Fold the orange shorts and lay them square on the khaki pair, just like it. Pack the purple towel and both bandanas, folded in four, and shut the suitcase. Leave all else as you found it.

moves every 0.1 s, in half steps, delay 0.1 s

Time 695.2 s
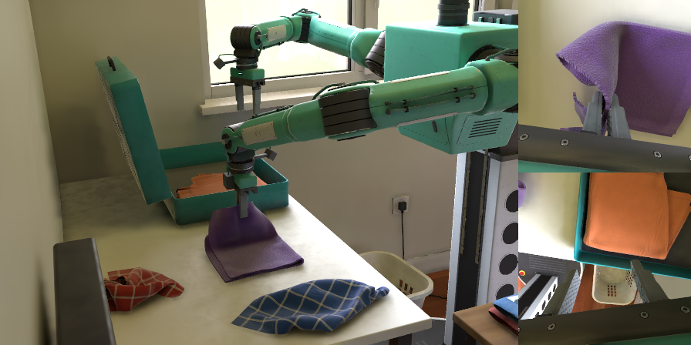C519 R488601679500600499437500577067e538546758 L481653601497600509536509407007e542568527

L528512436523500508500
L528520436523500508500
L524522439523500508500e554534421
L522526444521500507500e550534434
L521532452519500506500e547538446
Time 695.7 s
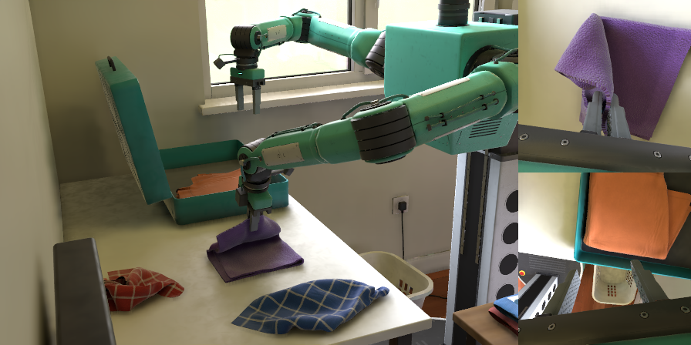C519 R488601679500600500437500577067e538546758 L489655583488595530534532412007e555573502

L520536459518500508500e546544454
L519538460518500508500e546544459
L514534467515500504500
L509528478512500503500
L507528483509500504500
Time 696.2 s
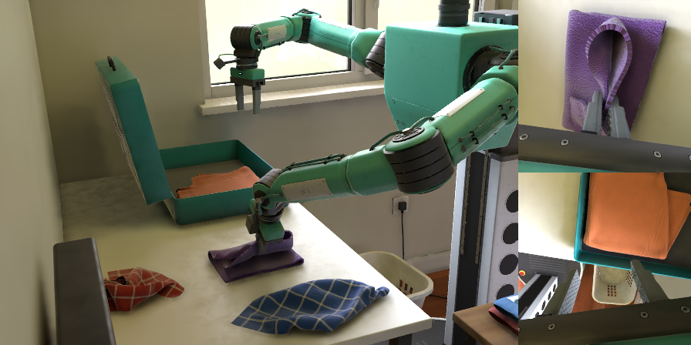C519 R488601679500600500437500577067e538547758 L493664572483588545532548418007e567582490

L508526486509500504500
L507516490
hold
hold
hold
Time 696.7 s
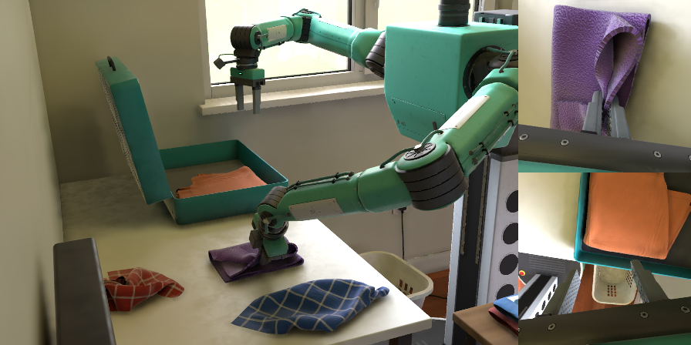C519 R488601679500600500437500577067e538547758 L494670569482585550531553421007e571588487

hold
hold
L502498501
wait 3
L503498499502500501508
hold
hold
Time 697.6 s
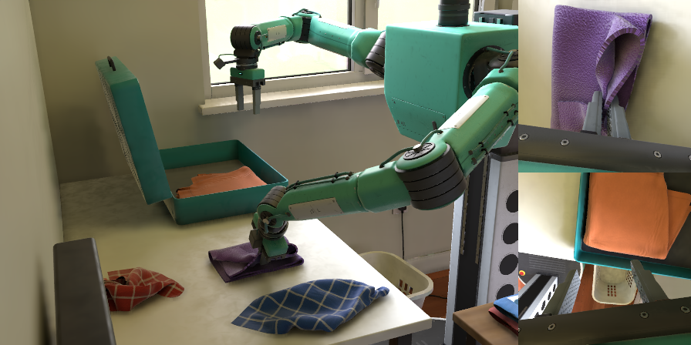C519 R488601679500600500437500577067e538547758 L494670569482585550531553421014e571588488

hold
L503498499499500502515
hold
hold
hold
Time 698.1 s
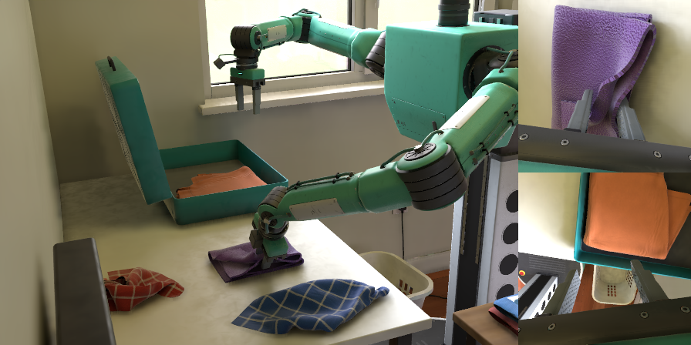C519 R488601679500600500437500577067e538547758 L494670569481585550531553421030e571588487

L503498493498500499500
L507494483493500497500
L510490476491500496503
L510488472490500498500
L510490472488498497503
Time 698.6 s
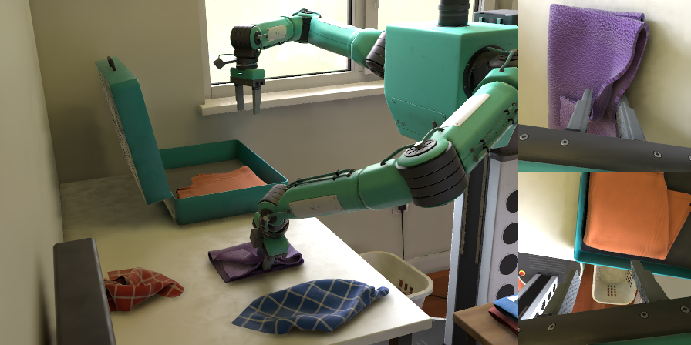C519 R488601679500600500437500577067e538547758 L495669567482587546531550419032e571586487

L511490474488500497500
L513476484485500496503e488466502
L517450501477500492500e474440510
L522430516472500490503e463424521
L523424523471500487500e459424530
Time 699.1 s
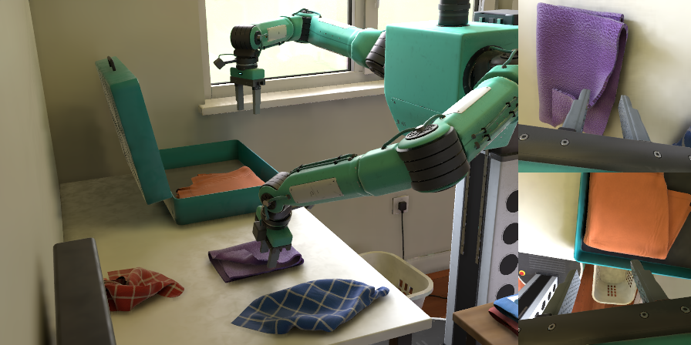C519 R488601679500600500437500577067e538547758 L498663562486593534534537413038e570577486

L523424523471500487503
L522424520470500489500
L520440515475500492500
L510468507
hold
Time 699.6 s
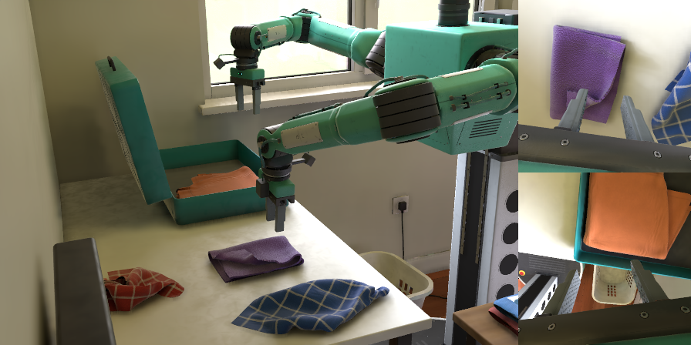C519 R488601679500600500437500577067e538547758 L503644568495599509536511407044e560559494

hold
L503500499
hold
hold
L502498501
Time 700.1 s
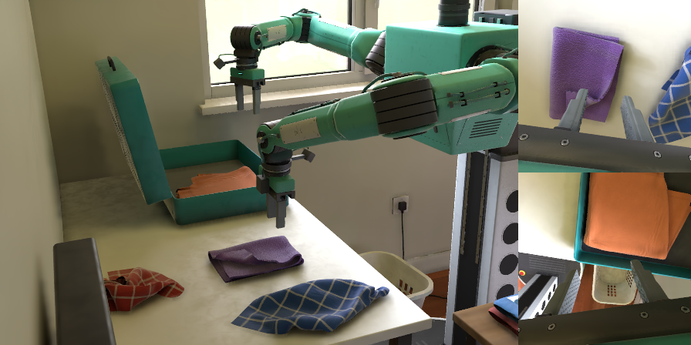C519 R488601679500600500437500577067e538547758 L503644568496600508536509407044e560558495

L502500501
hold
hold
hold
L491508507496512498500
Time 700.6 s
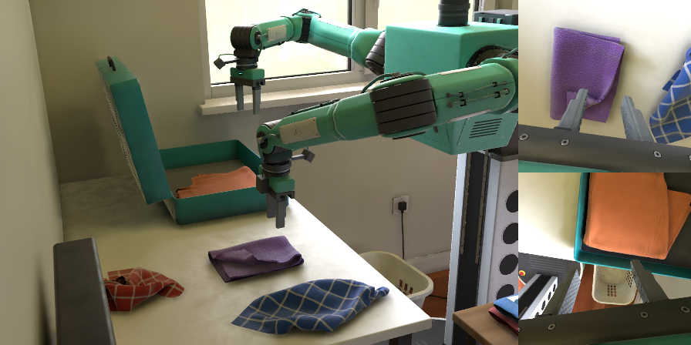C519 R488601679500600500437500577067e538547758 L503644568496600508536509407044e560558495

L477520514490526498497
L469526517487530499500
L469526517487530501500
L472526514487530501500e468510549
L472526514489530500500e467512551
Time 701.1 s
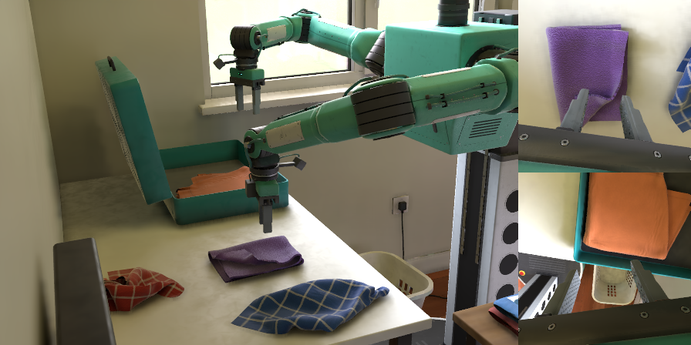C519 R488601679500600500437500577067e538547758 L496650572498600500515500401041e553561504

L471524516489530500500e474512550
L471524516488530502497
L469524517487530501500
L470526515487530499497
L471526518487530499500
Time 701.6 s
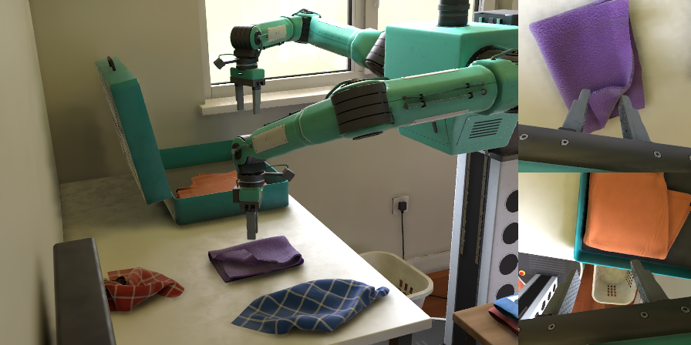C519 R488601679499600500437500577067e538547758 L487657576498599489487489401036e546564516

L472524514488528502500
L483512510493518501500
hold
hold
L503498497
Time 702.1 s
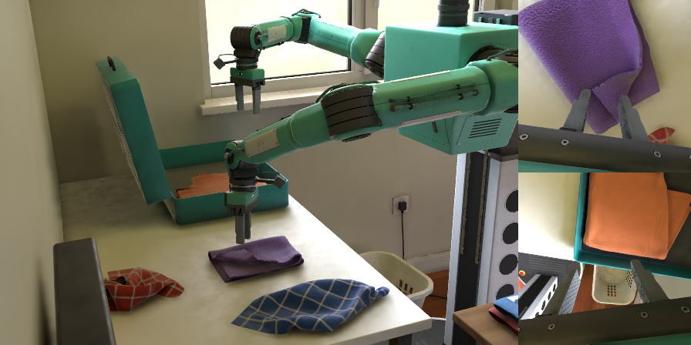C519 R488601679500600500437500577067e538547758 L482661579496598483471483406036e542568526

hold
hold
hold
L502498496
hold
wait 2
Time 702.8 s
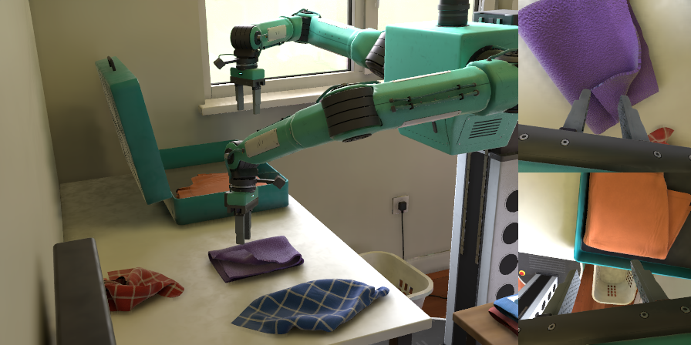C519 R488601679500600500437500577067e538547758 L482661578496598483472483406036e542568525

L503514499
L504528502
L504536502e499522513
L502532501501500503495e496518514
L501520503
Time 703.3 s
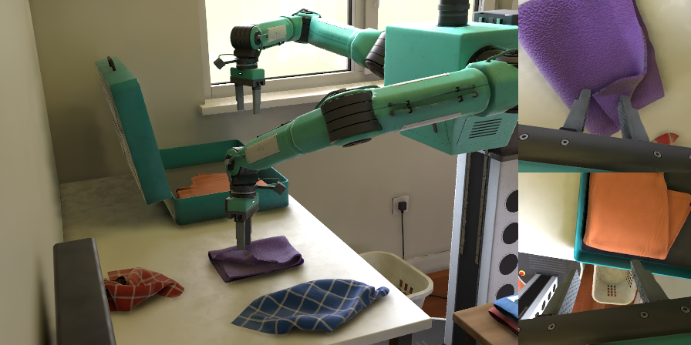C519 R488601679500600500437500577067e538546758 L482666579496598483472483406036e542571527

L503506503500500500491
L503496503500500500494
L505498504500500500493
L505498504
L505498504500500500497
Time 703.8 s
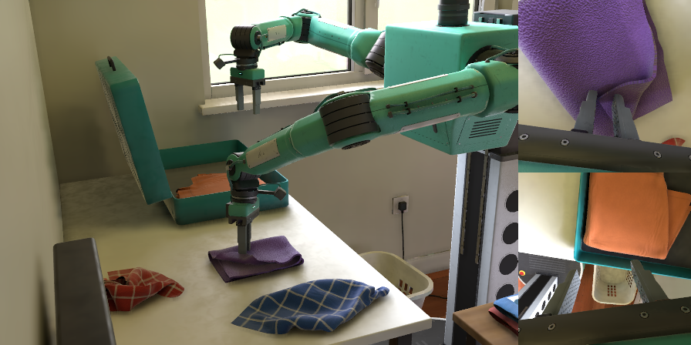C519 R488601679500600500437500577067e538547758 L483669580495598483472483406020e542572528

L505498504
L503498503500500500494
L503498503
L505498504502500501497
L505498504
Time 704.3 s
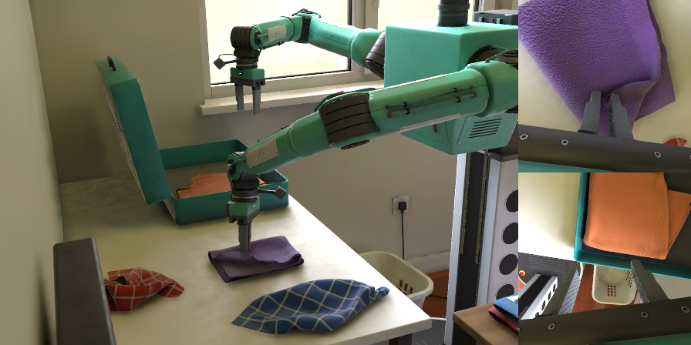C519 R488601679500600500437500577067e538547758 L483669581495598483472483406011e541572529

L505498504500500500497
L503498503
L503498503500500500507
L504498502
L504498502499500502497
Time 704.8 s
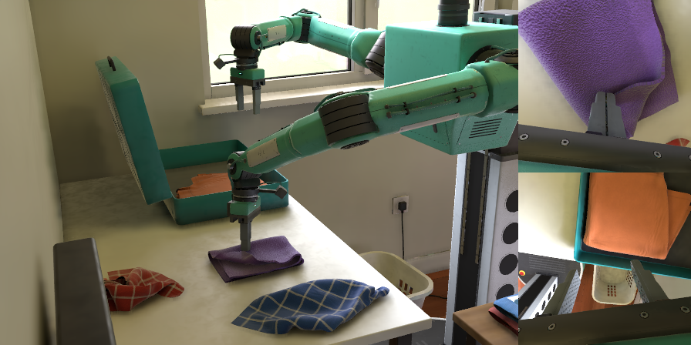C519 R488601679500600500437500577067e538547758 L483669582495599484472483406004e541572529

hold
L503498499500500500506
hold
hold
hold
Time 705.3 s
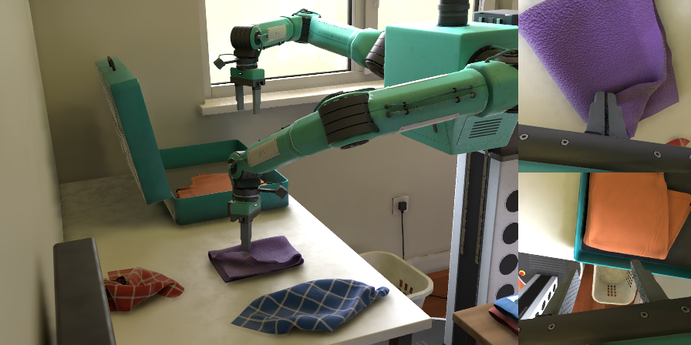C519 R488601679500600500437500577067e538547758 L484669582495598483472483406002e541572529

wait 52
L501482494504500500500
L498468490510500498500
L497460488512500497495
L497462486512500497500
L495468476519500495500
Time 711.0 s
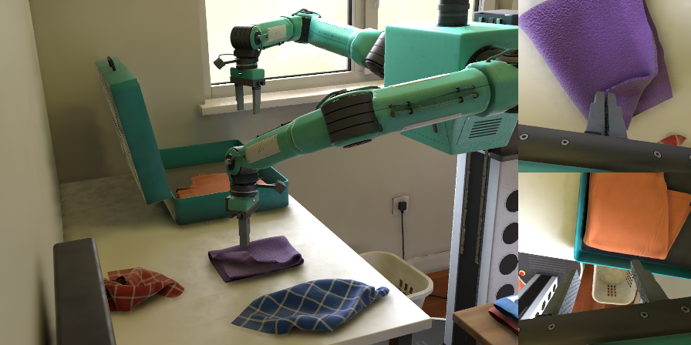C519 R488601679500600500437500577067e538547758 L483664581497599489472488405000e543570525

L492472464527500492500
L489476454530500491500e525512448
L490476458527500492500
L493484475518500495500
L499492491
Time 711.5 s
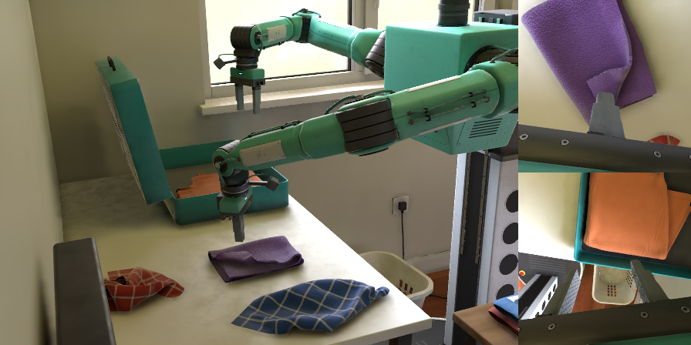C519 R488601679499600500437500577067e538546758 L480657572503599511471511405000e548571512

hold
hold
L505502504487500505510
L507506509475500509514
L506506516469500511500
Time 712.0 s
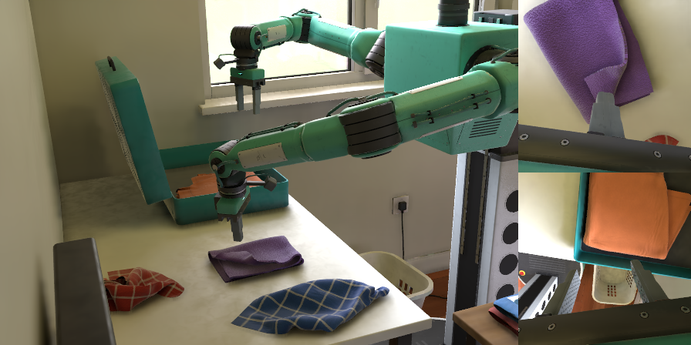C519 R488601679500600500437500577067e538547758 L480656571503599510472511405000e548571512

L507504514467500510507
L508504512467500510500
L508504512467500510508
L508504512469500511500e476482561
L507502514469500511507
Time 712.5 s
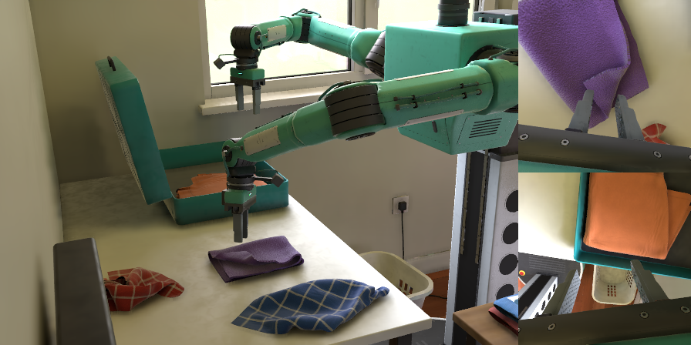C519 R488601679500600500437500577067e538546758 L481658575494598482472481406029e543566524

L507502514467500510500
L507500514468500508507
L508502512470500509500
Re494498498 L508502512469500511507e489518561
L507502514467500510500e493532558
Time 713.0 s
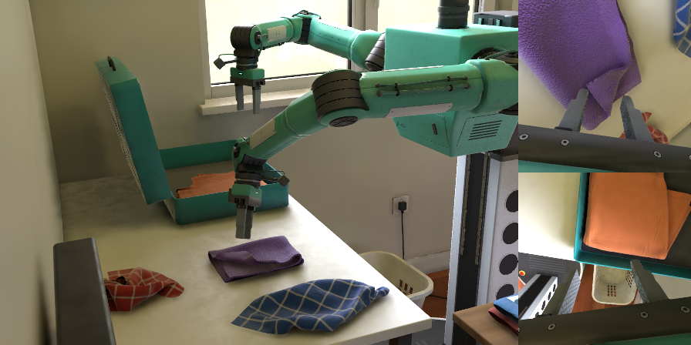C519 R488601679499600500437500577067e538547758 L482659579486588455475453416043e538563540

Re497490497 L507502514470500509500e496542550
L504510506482500505500e499544528
L502516496e502536505
L501522487e502536494
L501522487e503536493
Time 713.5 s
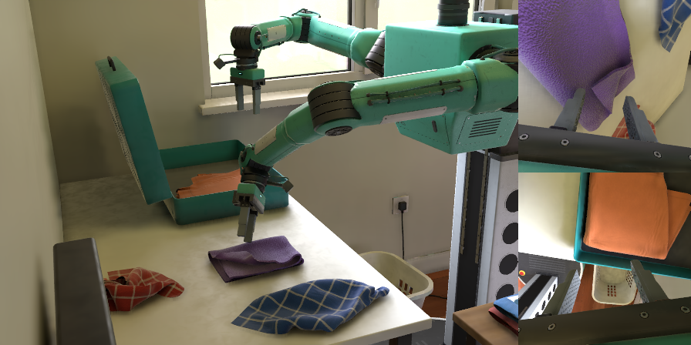C519 R488601679500600500437500577067e538546758 L483661581482577438478436427050e537571548

L498514484e503520493
L495502481e501508492
L495498476499500502500e503498488
L495500476
L493498475
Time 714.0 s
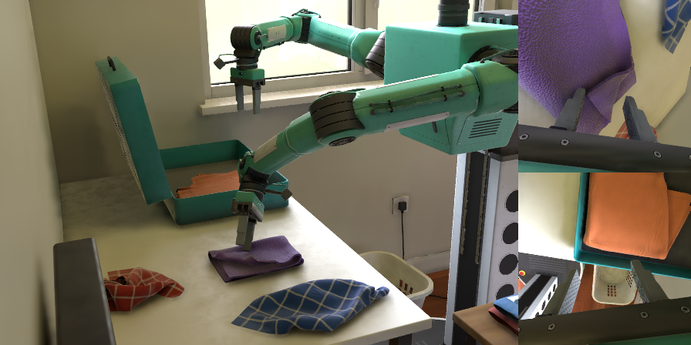C519 R488601679500600500437500577067e538547758 L482665577482577438478436427050e538575545

L495498476
L495496476
L497498477
L500498485
hold
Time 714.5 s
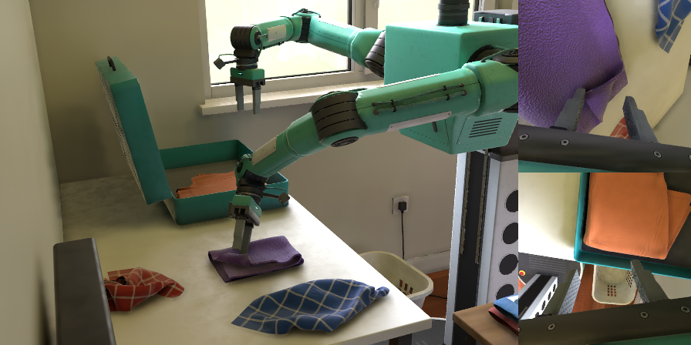C519 R488601679500600500437500577067e538546758 L480665571481576438478436427050e539574541

hold
hold
hold
L497494486498500499505
L492492473497500501510
L489488465497498503500
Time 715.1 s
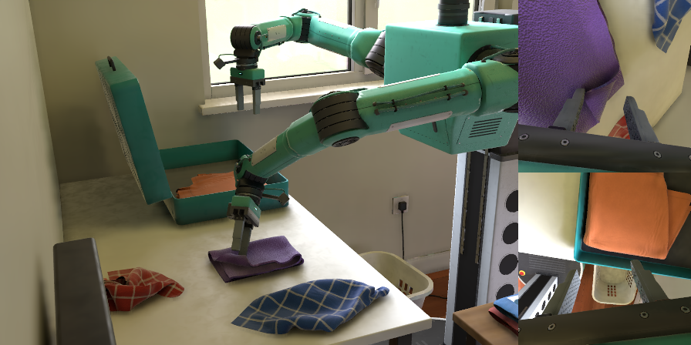C519 R488601679500600500437500577067e538546758 L479664569482576438478435427059e539574541

L491488466495500502503
L494488469496500500500
L496488474496500500504
L496488474495500502500
L494488473495500502503
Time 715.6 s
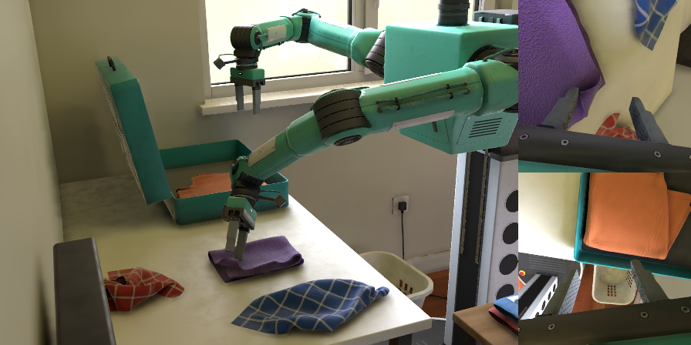C519 R488601679500600500437500577067e538546758 L477662561481573435479432430067e539572537

L494486473
L495486476497500503500e499490497
L497492486
hold
L503498499
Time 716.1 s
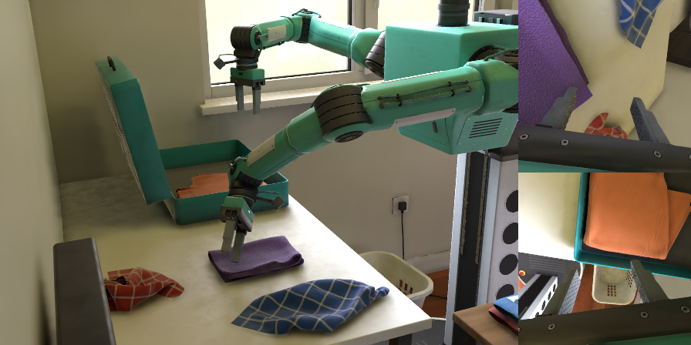C519 R488601679500600500437500577067e538547758 L475659556480571432480429432070e539570535

hold
hold
R502510470500504500500 L504480485510494498497
R502524444501506498497 L506464472518490495494
R502530429501508498500 L505454463522488494500
R500528428500508500500 L507458464524488495497
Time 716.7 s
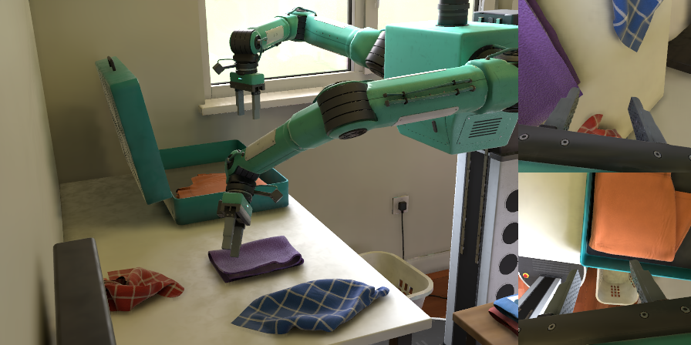C519 R488605672500600500439500579064e533544754 L476655552484576437482436426064e541567530

R501528433500508500500 L505454467524486495500
R502528434500508500500e450478444 L508454466524486495500e521474450
R504530425500508500500e447478436 L518456462521486496500
R503530416499508502500e444482428 L527456457522482501496
R505530413499508502500e443486419 L533458453522480501500
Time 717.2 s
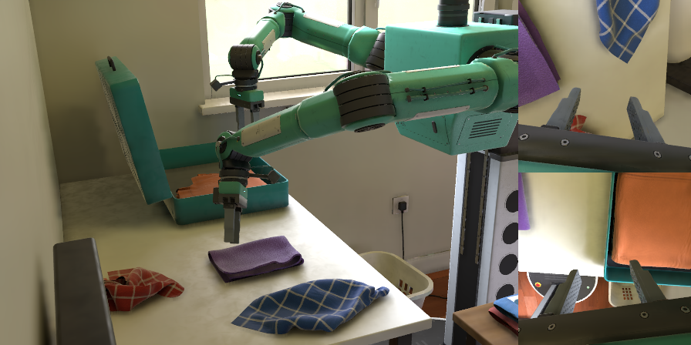C519 R487613653501600501445500584064e520539740 L478644543494588453490453412057e547560515

R505530413500508500500 L533458453521482502500
R504532415500508500500 L532460455519482502500
R502532414497508501500 L532458455521480502497
R504532415497508501500 L532458455522480501500
R504530415500508500500 L532458455522482501500
